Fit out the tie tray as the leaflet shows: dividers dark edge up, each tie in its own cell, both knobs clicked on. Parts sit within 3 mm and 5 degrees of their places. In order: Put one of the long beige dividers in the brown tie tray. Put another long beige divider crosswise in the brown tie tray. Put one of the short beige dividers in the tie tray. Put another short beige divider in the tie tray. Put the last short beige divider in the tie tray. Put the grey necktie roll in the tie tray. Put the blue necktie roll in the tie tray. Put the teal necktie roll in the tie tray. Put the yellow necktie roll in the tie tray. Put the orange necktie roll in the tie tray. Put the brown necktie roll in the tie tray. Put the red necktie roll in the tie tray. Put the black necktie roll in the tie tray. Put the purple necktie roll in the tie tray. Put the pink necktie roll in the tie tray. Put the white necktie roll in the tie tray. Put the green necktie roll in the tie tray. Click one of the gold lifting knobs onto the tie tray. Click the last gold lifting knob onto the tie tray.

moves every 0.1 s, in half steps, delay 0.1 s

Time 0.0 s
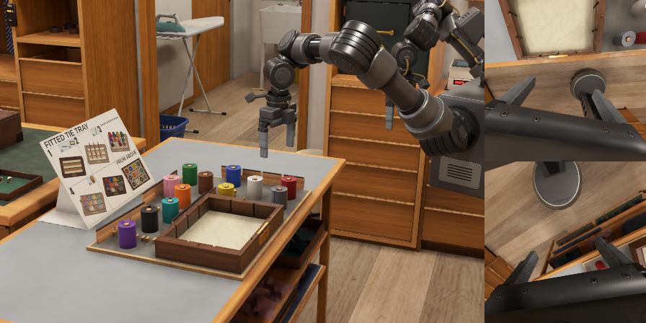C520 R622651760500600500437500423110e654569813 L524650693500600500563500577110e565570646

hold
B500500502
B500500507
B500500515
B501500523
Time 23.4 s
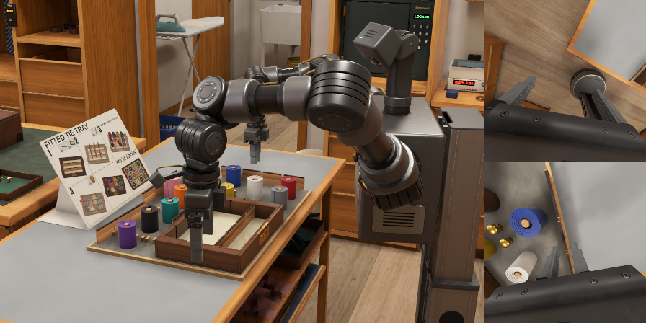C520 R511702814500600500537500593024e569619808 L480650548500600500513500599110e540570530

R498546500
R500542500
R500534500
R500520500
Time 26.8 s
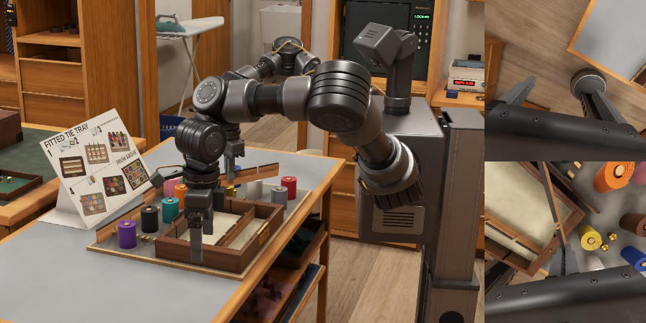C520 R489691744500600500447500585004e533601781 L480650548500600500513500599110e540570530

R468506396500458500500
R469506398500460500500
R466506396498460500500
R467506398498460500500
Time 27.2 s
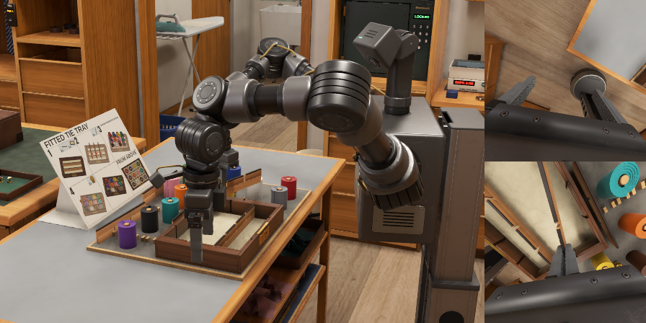C520 R483692723500600500425500566004e521600765 L480650548500600500513500599110e540570530

R469508400500460500500
R470508406500464502500
R478516431500474502500
R487522462498484500500
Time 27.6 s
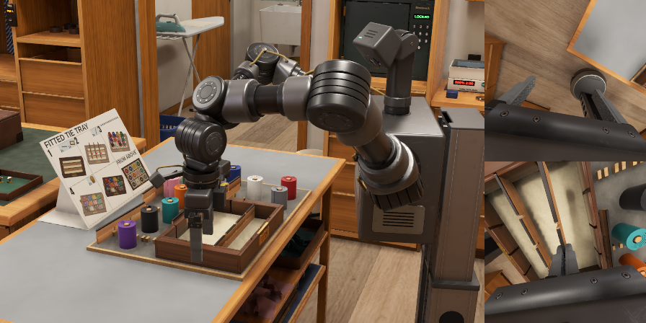C520 R476694703500600500410500543004e513601747 L480650548500600500513500599110e540570530

R496518489
hold
R500500502
hold
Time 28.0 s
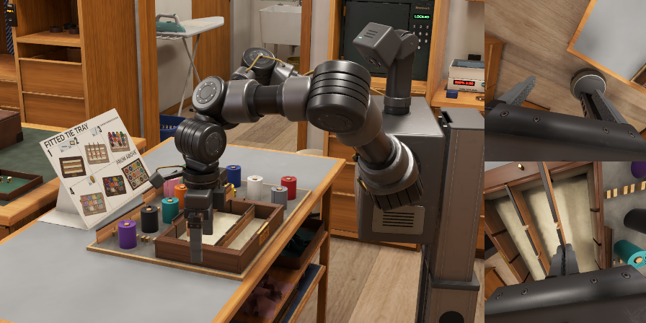C520 R474697698500600499407500537004e510603743 L480650548500600500513500599110e540570530

hold
hold
hold
hold
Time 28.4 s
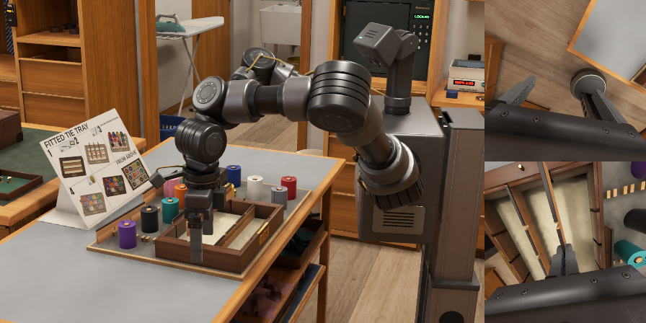C520 R474697698500600499407500537004e510603743 L480650548500600500513500599110e540570530

hold
R500506500
R500512500
R500518500
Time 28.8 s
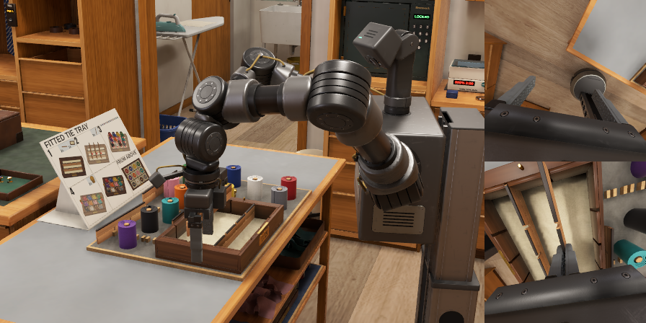C520 R474698698500600499407500537004e510604743 L480650548500600500513500599110e540570530

R500520500
R500524500
R500530500
R500536502
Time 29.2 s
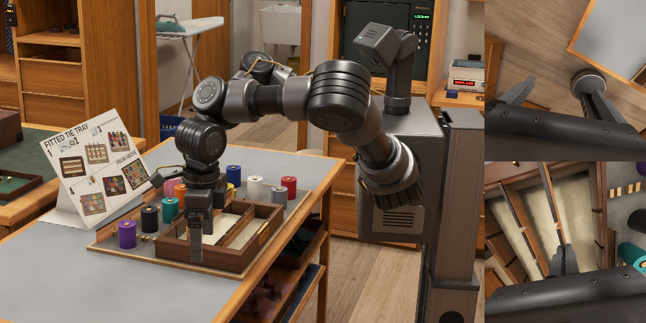C520 R474702698500600499407500537004e509606742 L480650548500600500513500599110e540570530

R500538502
R500536500
R500532500
R500518500
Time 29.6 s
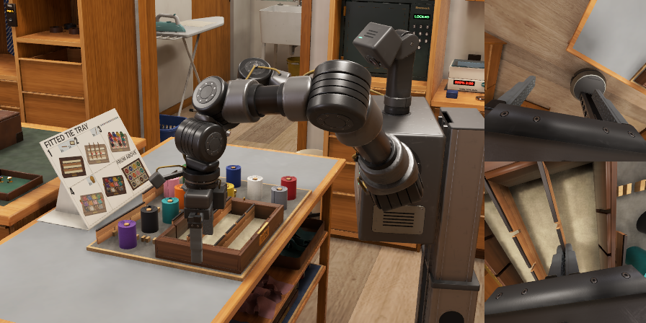C520 R474708698500600499407500537004e508612742 L480650548500600500513500599110e540570530

hold
R500500500500500502500
hold
hold
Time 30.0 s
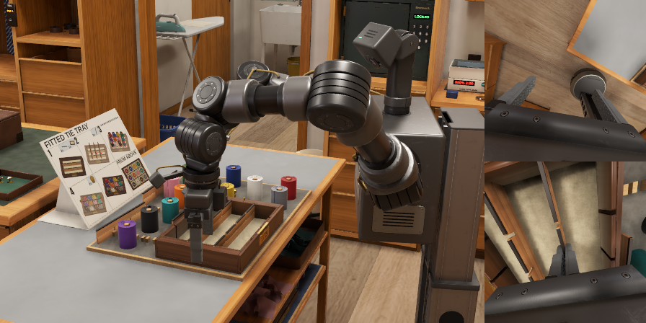C520 R474712698500600500407500537004e507613742 L480650548500600500513500599110e540570530

hold
R500500502500500500514
hold
hold
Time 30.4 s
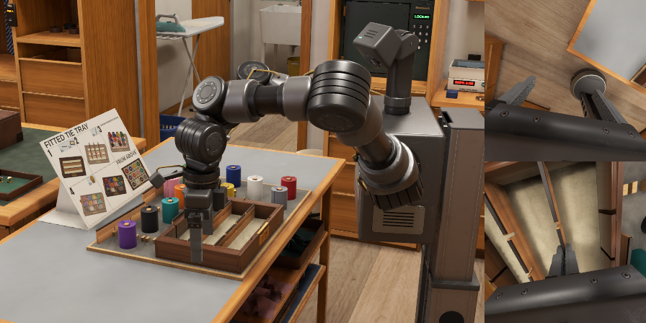C520 R474712698499600500407499537011e507613742 L480650548500600500513500599110e540570530

hold
hold
hold
R502480500
R500460500
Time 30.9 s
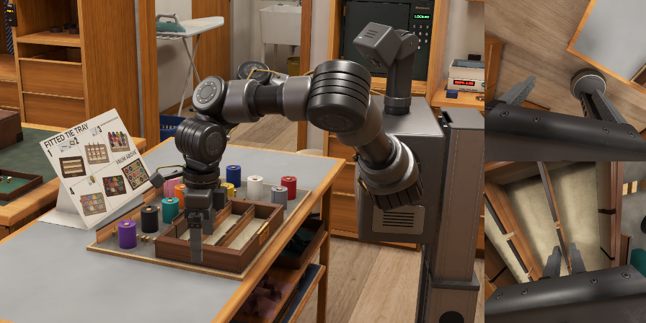C520 R474711698499600500407499537018e507613742 L480650548500600500513500599110e540570530

R499442504
R495440517500500500494
R484456547
R471482578
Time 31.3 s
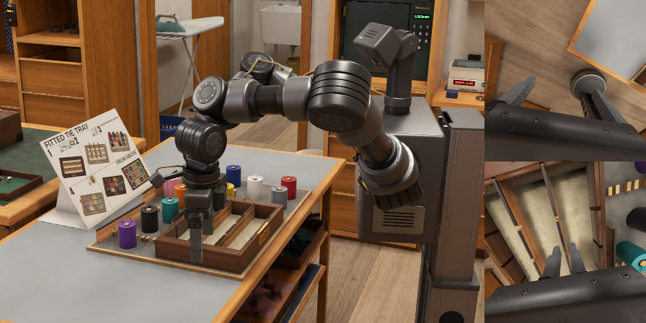C520 R474700700499600500407499537018e510607744 L480650548500600500513500599110e540570530

R462498600500500498500
R461502606
R459500608
R462498602
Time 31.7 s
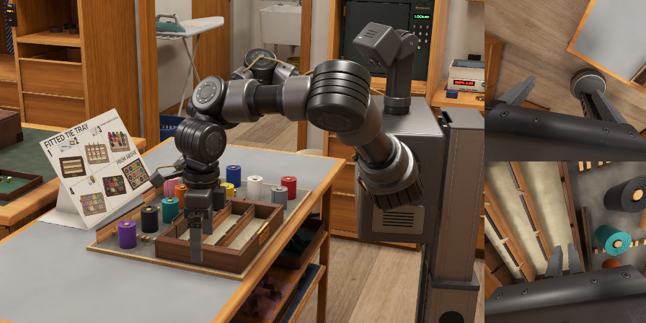C520 R466700720500600499407500537012e513606752 L480650548500600500513500599110e540570530

R469498582
R479500556e503514516
R489500530e502514512
R496500511
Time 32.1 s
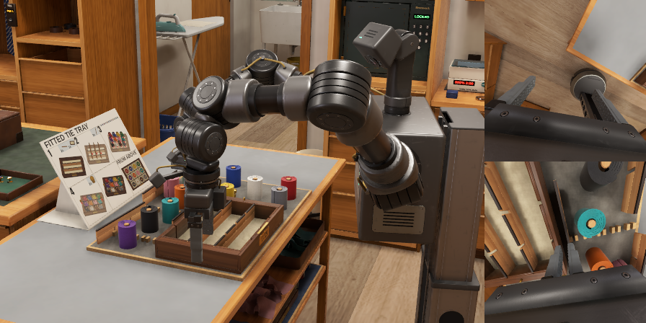C520 R460699735500600499407500537012e514608757 L480650548500600500513500599110e540570530

hold
hold
R502500500
hold
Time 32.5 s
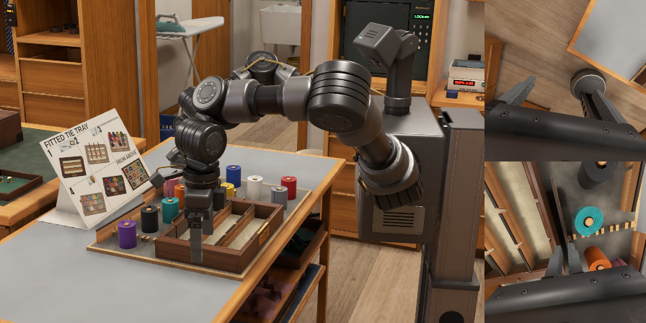C520 R460699735500600500407500537012e515609758 L480650548500600500513500599110e540570530

hold
hold
R498516498
R494534499
R494548499
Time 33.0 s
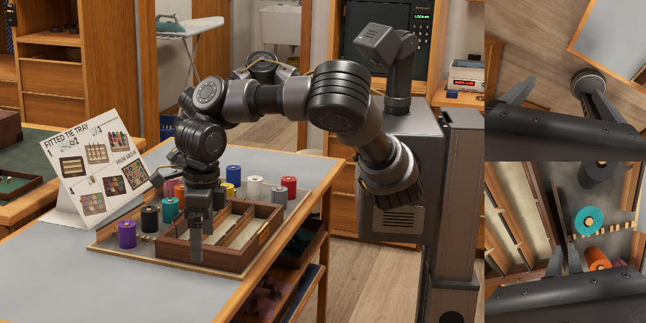C520 R460700735500600500407500537012e514609758 L480650548500600500513500599110e540570530

R496546501
R500544500
R500536502
R502522500
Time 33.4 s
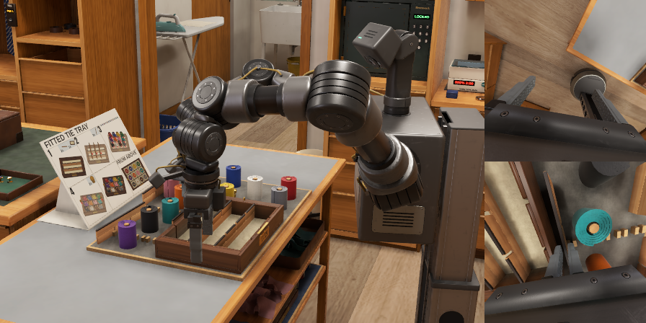C520 R459710735500600500407500537012e512615757 L480650548500600500513500599110e540570530

hold
R500500500
R500500502502500500488
hold
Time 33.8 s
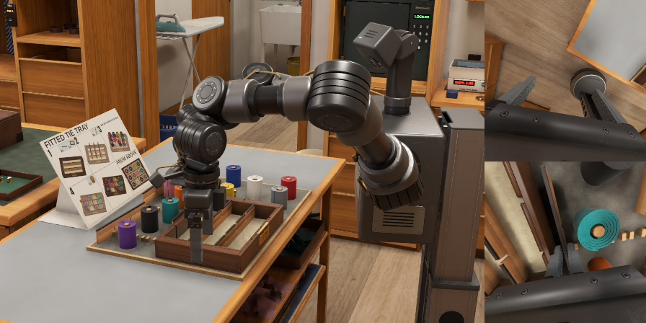C520 R459712735500600500407500537012e512617757 L480650548500600500513500599110e540570530

R500500500500500500500
hold
hold
hold
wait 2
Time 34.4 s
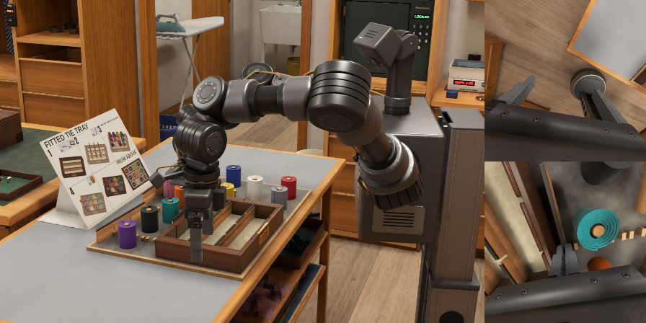C520 R459713735500600500407500537004e512617756 L480650548500600500513500599110e540570530

R500478500
R500452500
R504416497500504500500
R509398494500512500500
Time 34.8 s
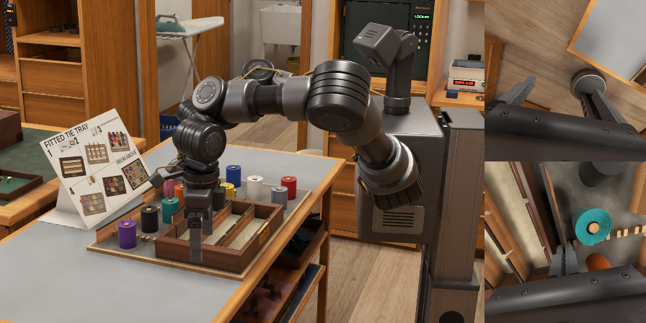C520 R459707736500600500407500537004e513615757 L480650548500600500513500599110e540570530

R517406491500522500500
R526434487500532500500
R530468487500538498500
R530492487500542498500
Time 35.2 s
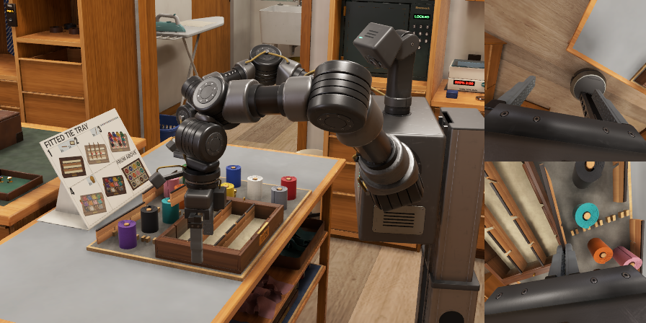C520 R463690733499600500415499552004e517604759 L480650548500600500513500599110e540570530

R530504485500542498500e508498513
R532506484500542500500e510488511
R534506484500542500500e510490511
R534506484500542500500
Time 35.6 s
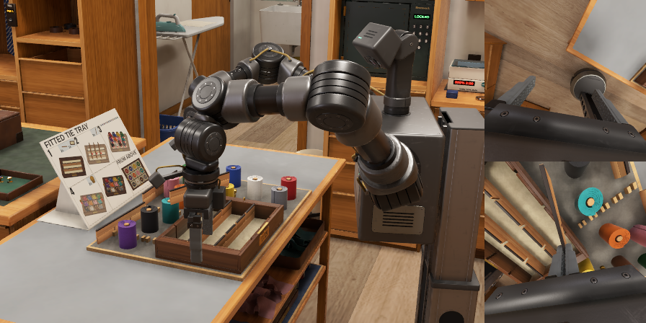C520 R469690730500600500434500575004e519603762 L480650548500600500513500599110e540570530

R530506483500540500500
R530508485500540500500
R530508485500542500500e506502511
R532506484500542500500e507490505
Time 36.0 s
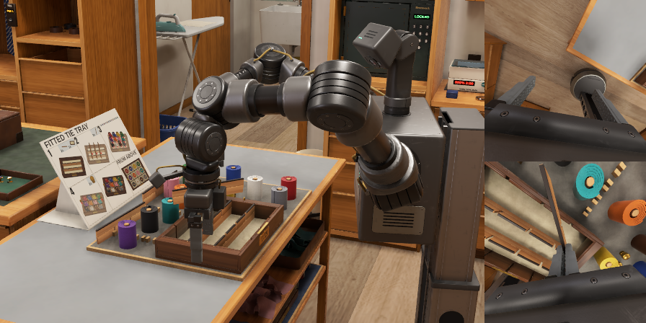C520 R476692727500600500458499591004e520603765 L480650548500600500513500599110e540570530

R532506484500542500500e505490503
R534506484500542498500e506498509
R532506484498542498500
R532508484500540498500
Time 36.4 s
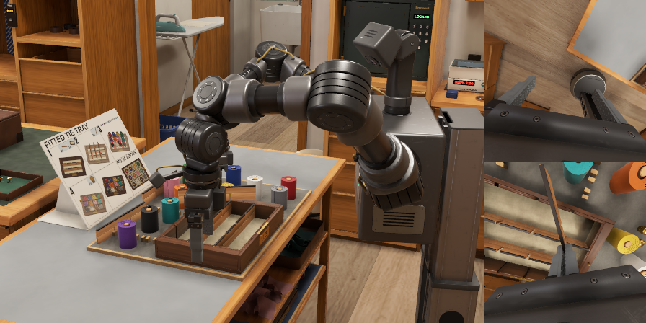C520 R482693724500600500487500599004e521602766 L480650548500600500513500599110e540570530

R532508484500542500500
R532506484500542500500
R532506484500542500500
R530506485500538500500
